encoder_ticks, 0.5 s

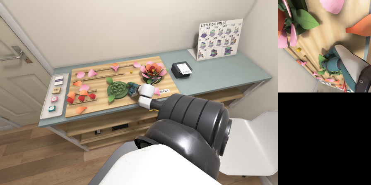R joints -23 38 104 6 -34 -147, 422 -464 63, 99 -15 -6, -7 -7 -100, 0, tips 15 44 123, 16 58 124, 7 45 64, -10 43 57, -22 41 52. Torso joints 446. Base. Head -53 53. Camera 34 -65 691, 36 -48 -80, -80 -60 0
1784,2481,3232,2117,1662,374,0,15,44,123,16,58,124,7,45,64,-10,43,57,-22,41,52,446,0,0,2048,1444,2647

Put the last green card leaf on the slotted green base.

1793,2467,3220,2118,1666,357,0,16,47,122,16,55,123,7,45,64,-10,43,56,-21,41,52,446,0,0,2048,1444,2647
